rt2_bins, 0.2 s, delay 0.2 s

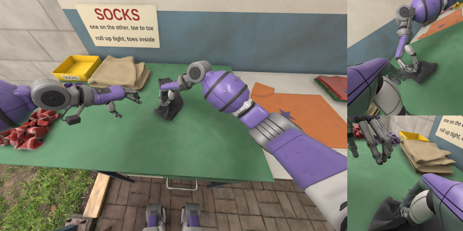R 524 39 854, -27 20 -94, 63 77 -2, 0, tips 15 49 120, 20 56 124, 4 57 124, -12 54 122. L 462 183 905, 16 -21 -96, -60 76 -26, 81, tips 15 1 124, 21 -96 127, 4 -95 125, -13 -95 122. Base. Head 0 55. Camera 166 0 1277, 57 0 -82, 0 -100 0

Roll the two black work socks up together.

0 129 127 128 131 132 128 254 128 128 128 128 128 128 128 128 128 128 128 128 126 109 123 131 129 142 49 128 132 127 128 131 127 128 128 128 128 130 128 128 128 128 128 128
